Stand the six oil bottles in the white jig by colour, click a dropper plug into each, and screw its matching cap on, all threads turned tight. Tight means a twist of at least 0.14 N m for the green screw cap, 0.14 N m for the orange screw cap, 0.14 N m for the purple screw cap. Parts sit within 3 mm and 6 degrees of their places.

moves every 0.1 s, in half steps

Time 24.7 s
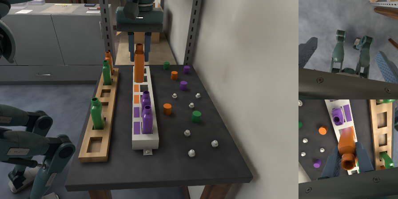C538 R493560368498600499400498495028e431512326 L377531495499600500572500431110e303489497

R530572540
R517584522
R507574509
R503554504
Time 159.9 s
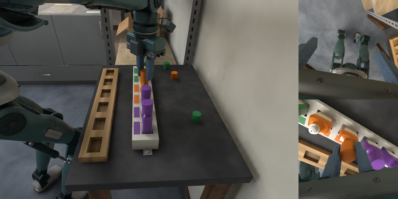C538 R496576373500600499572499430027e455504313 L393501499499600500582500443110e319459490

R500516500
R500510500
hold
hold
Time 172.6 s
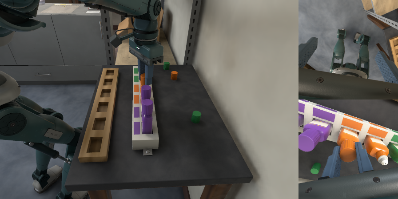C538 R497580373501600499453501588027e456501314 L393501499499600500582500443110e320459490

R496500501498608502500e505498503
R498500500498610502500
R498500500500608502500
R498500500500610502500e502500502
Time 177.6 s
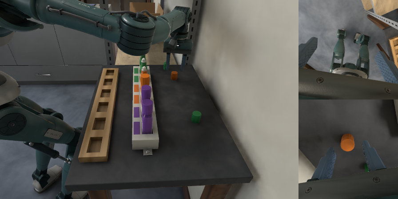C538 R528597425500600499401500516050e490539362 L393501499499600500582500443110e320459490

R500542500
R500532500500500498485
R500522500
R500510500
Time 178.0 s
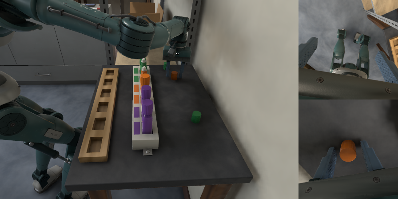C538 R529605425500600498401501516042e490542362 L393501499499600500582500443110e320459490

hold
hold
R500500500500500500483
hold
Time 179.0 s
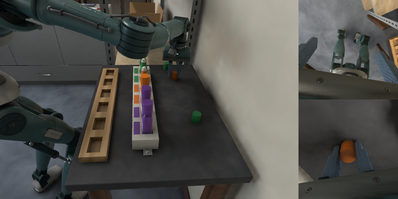C538 R528603425500600498401500510027e490541362 L393501499499600499582500443110e320459490

R490418489502426500500
R481414479500406500500
R471416468500398500500
R464420461500396500500
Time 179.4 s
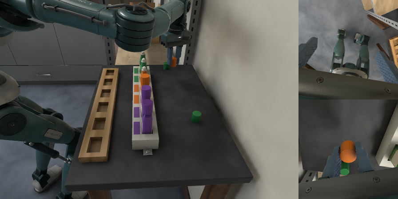C538 R524585421501600499415500448027e489533355 L393501499499600499582500443110e320459490

R457430452498396502500
R450438445498394502500
R445446441500394502500
R443450440500394502500
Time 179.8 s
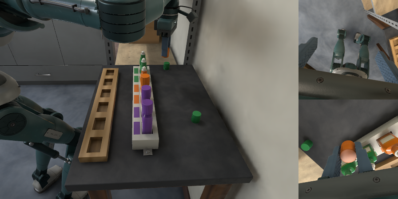C538 R514571409501600499478499402027e484523341 L393501499499600499582500443110e320459490

R442454438500396500500
R440458438498396500500
R438478436498394502500e442452438
R443502442500400502500e439460442
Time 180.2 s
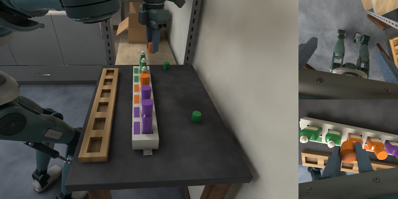C538 R501563396501600499555498416027e473510326 L393501499499600499582500443110e320459490

R464526461500428502500
R485538482498460500500
R495528495498482500500
R500510500500494500500
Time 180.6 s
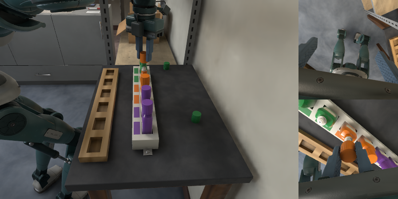C538 R496569390501600498581499442027e468507322 L393502499499600499582500443110e320459490

R500500500
hold
R500502500
R500516500
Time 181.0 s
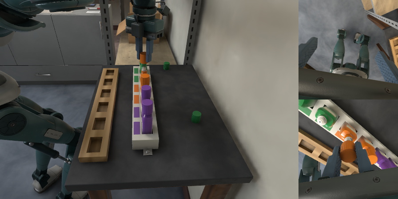C538 R496569390501600499582499442027e467507321 L393501499499600500582500443110e320459490

R500530500
R500532500
R500526500
R500524500
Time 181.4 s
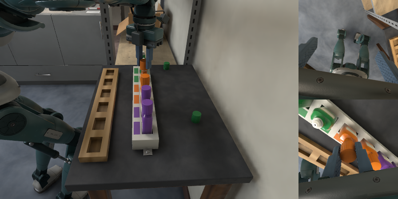C538 R496575390501600498582499442027e468507322 L393501499499600500582500443110e320459490

R500522500
R500516500
R500508500
hold
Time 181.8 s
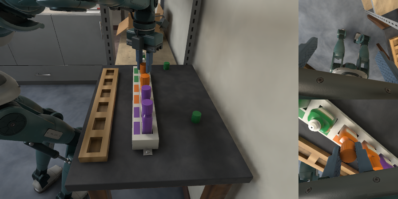C538 R496579390501600499582499442027e469507323 L393501499499600500582500443110e320459490

hold
hold
R500500500500546500500
R500500498500592500500
R500500498500608502500e500502500
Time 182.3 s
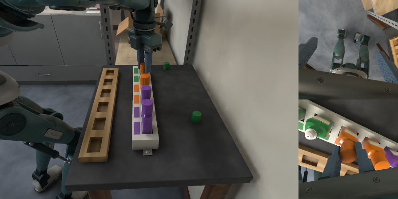C538 R496579390501600499558498418027e469506323 L393501499499600499582500443110e320459490

R500500498500610502500
R498500498500610502500
R498500498500612500500
R498500500498610500500
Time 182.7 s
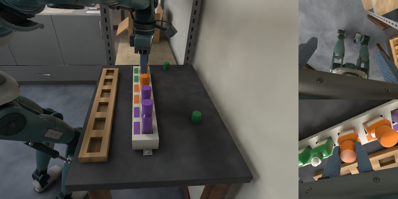C538 R496579390501600499488499401027e468506322 L393501499499600500582500443110e320459490

R498500500498610502500e505506503
R498500498500612502500
R498500498500610502500
R498500498500610502500
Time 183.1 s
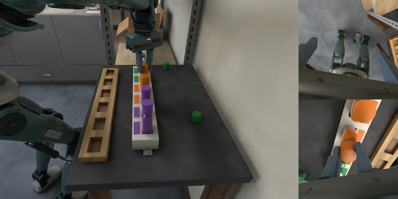C538 R496579390501600499418500443027e468506323 L393501499499600499582500443110e320459490

R498500500500610502500
R496500501500612500500e500504498
R496500501500610500500
R498500500500610502500
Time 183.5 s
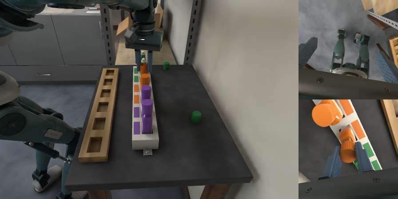C538 R496579390502600499405502532027e468506323 L393501499499600500582500443110e320459490

R498500500500606502500
R498500500500584502500
R498500500500554502512
R498500500500528502500
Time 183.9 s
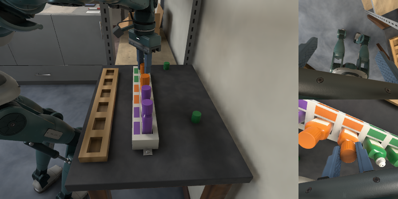C538 R495579390501600499441502581032e469505323 L393501499499600500582500443110e320459490

hold
hold
R500500500500492500500
R500500500500456500500
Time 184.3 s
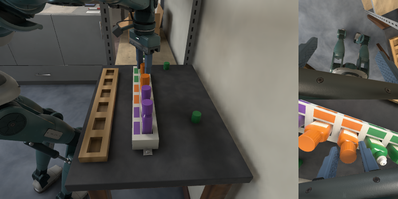C538 R495579390500600499443501582039e469505323 L393501499499600500582500443110e320459490

R502500500500418500500
R502500500500402500500e499508496
R500500502500400500500
R500500502500398500500
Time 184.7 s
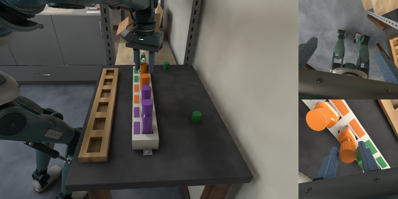C538 R496579390500600499404501527039e469506323 L393501499499600500582500443110e320459490

R500500500500398500500
R500500500500398500500
R500500498500398500500
R500500500500400500500
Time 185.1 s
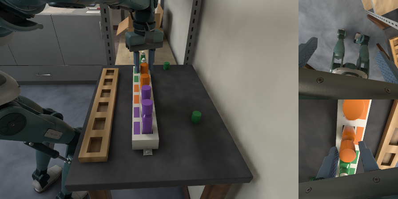C538 R496579390501600499408500461039e469506323 L393501499499600500582500443110e320459490

R500500500500400500500e500508498
R500500500500398500500
R500500500500398500500
R500500500500396500500
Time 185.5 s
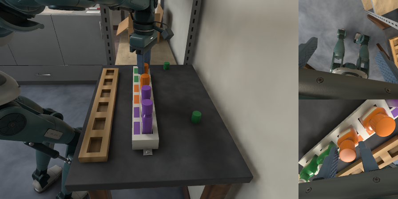C538 R496579390501600499469499405039e469506322 L393501499499600499582500443110e320459490

R500500500500398500500
R500500500500398500500
R500500500500398500500
R500500500500398500500e502510502
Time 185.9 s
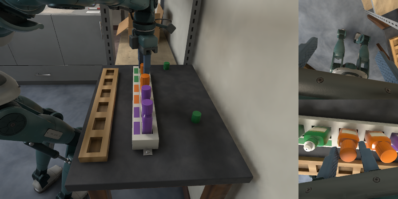C538 R496579390501600499545499411039e468506323 L393501499499600500582500443110e320459490

R500500500500404500500
R500500500500424500500
R500500500500450500500
R500500500500474500500
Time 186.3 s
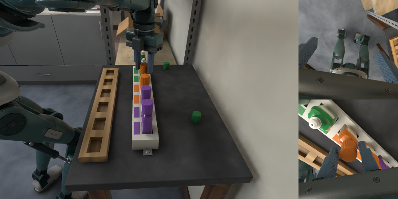C538 R495579390500600499586499450039e468507322 L393501499499600500582500443110e320459490

hold
hold
R500500500500500500480
hold
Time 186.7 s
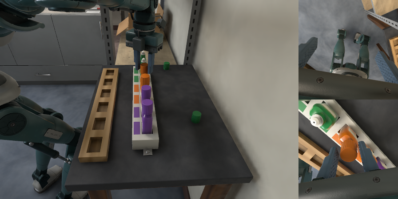C538 R496579390500600499588499453036e468507322 L393501499499600500582500443110e320459490

hold
hold
hold
hold
R500500500500542500500
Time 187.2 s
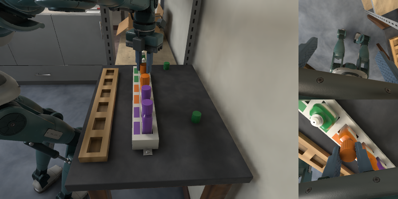C538 R496579390500600499588499453027e468507322 L393501499499600500582500443110e320459490

R500500500500586500490
R500500500500600500500
R500500500500602500500
R500500500498602500500e502504500
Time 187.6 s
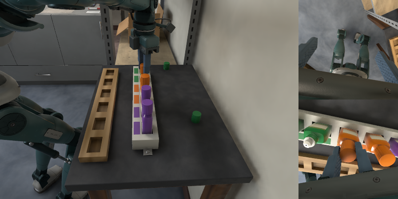C538 R496579390501600499537499407026e468506323 L393501499499600500582500443110e320459490

R500500500498602500500
R500500498500600500500
R500500498500602500500
R500500498498602500500
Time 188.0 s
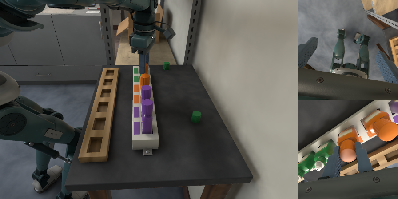C538 R496579390501600499472500404026e468506323 L393501499499600499582500443110e320459490

R500500498498602500500e502504502
R500500498498602500500
R500500498498600500500
R498500498500602502500
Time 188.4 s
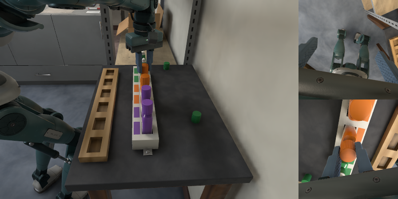C538 R496579390501600499413500451026e469506323 L393501499499600499582500443110e320459490

R498500498500602502500
R498500498498602502500e502504500
R498500498498600502500
R498500498498602502500
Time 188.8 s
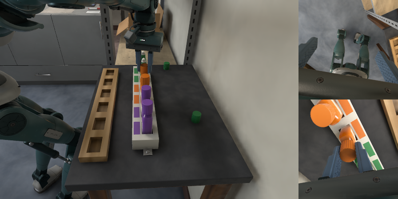C538 R496579390501600499406501534026e468506323 L393501499499600500582500443110e320459490

R498500500498598502500
R496500501498576502500
R496500501500550500512
R496500499500526502500
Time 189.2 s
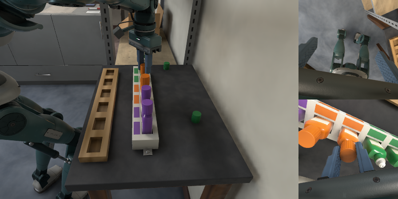C538 R496579390501600499439502580033e469505323 L393501499499600500582500443110e320459490

R500500500
hold
R500500500500492500500
R500500500500458500500
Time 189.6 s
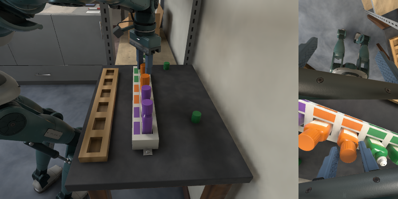C538 R496579390500600499441501581038e469505323 L393501499499600499582500443110e319459490

R500500500500420500500e499508496
R500500500500402500500
R500500500500398500500
R500500500500398500500
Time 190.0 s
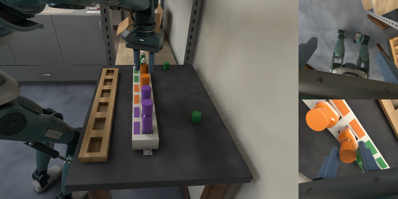C538 R496579390500600499404501526038e469506323 L393501499499600500582500443110e319459490

R500500500500398500500
R500500500500398500500
R500500500500398500500
R500500500500398500500e500506498
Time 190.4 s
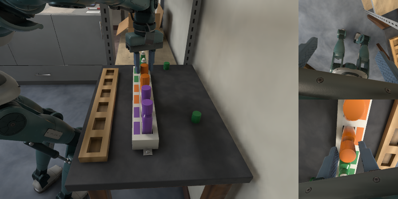C538 R496579390500600498412500452038e469506323 L393501499499600500582500443110e319459490

R500500500500398500500
R500500500500398500500
R500500500500400500500
R500500500500400500500
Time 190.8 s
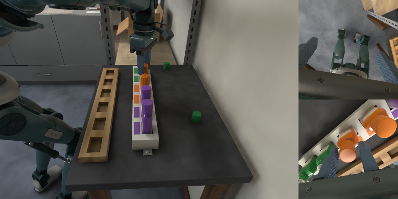C538 R496579390501600499470499404038e469506323 L393501499499600500582500443110e320459490

R500500500500400500500
R500500500500398500500e500506498
R500500500500398500500
R500500500500398500500
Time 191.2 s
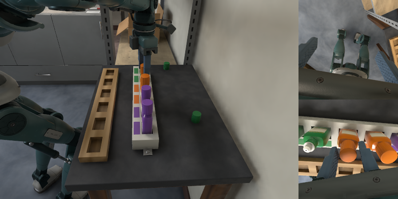C538 R496579390501600499544499410038e469507322 L393501499499600500582500443110e320459490

R500500500500402500500
R500500500500422500500
R500500500498448500500
R500500500498474500500
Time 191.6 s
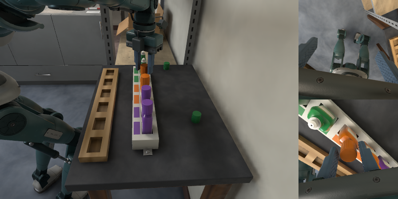C538 R496579390501600499585499447038e469506323 L393501499499600500582500443110e320459490

hold
hold
R500500500502500500480
hold
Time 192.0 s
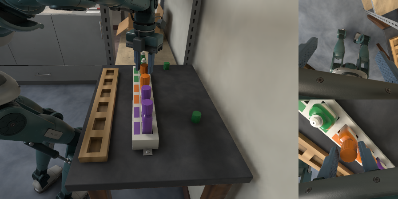C538 R496580390501600499588499453033e469506323 L393501499499600500582500443110e320459490

hold
hold
hold
hold
R500500500500546500500
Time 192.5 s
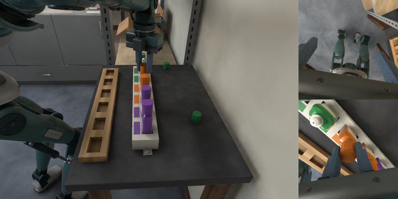C538 R496580390501600499586499449026e469506323 L393501499499600500582500443110e320459490

R500500500500592500500e500506498
R500500500500608500500
R500500500500608500500
R500500500500610500500
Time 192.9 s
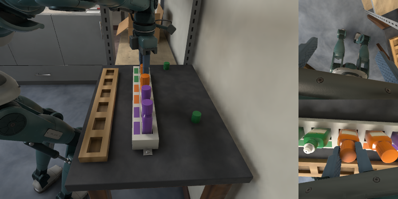C538 R496580390501600499533499406026e469507323 L393501499499600499582500443110e320459490

R500500500500608500500
R500500500500610500500
R500500498500608500500e500504500
R500500498500608500500
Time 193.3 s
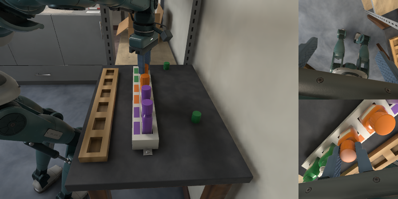C538 R496580390501600499445500416026e469506323 L393501499499600499582500443110e320459490

R498500500500608502500
R498500500500610502500
R498500500498608500500
R498500498498608500500
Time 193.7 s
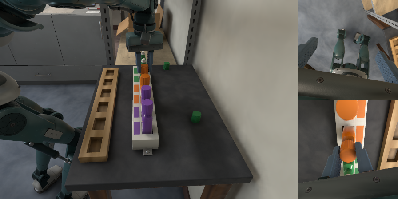C538 R496580390501600498401501484026e469506323 L393501499499600500582500443110e320459490

R498500498500610502500e500502500
R498500498500608502500
R498500500500608502500
R498500500500608502500
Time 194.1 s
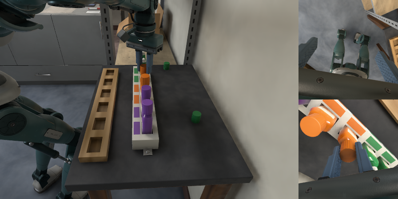C538 R496580390501600499421502561026e469505323 L393501499499600500582500443110e320459490

R498500500500608502500
R498500500500608502500e502506502
R498500500500608502500
R498500500500610502500
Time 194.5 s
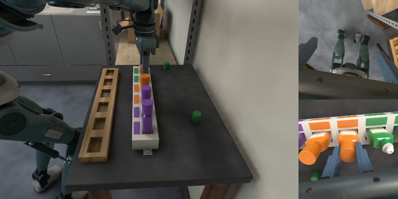C538 R496580390501600499480501598026e469505323 L393501499499600500582500443110e319459490

R498500500500610502500
R498500500500608502500
R498500500500610500500e500502500
R498500500500608500500
